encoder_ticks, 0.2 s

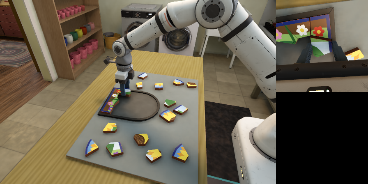R joints 14 45 80 1 55 -14, 677 -124 42, 0 0 -100, -1 -100 0, 48. Torso joints 492. Camera 423 511 539, 23 -77 -60, -96 -28 -1
2202,2558,2959,2064,2677,1893,48,492

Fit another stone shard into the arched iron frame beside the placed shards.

2203,2563,2957,2064,2674,1893,44,492
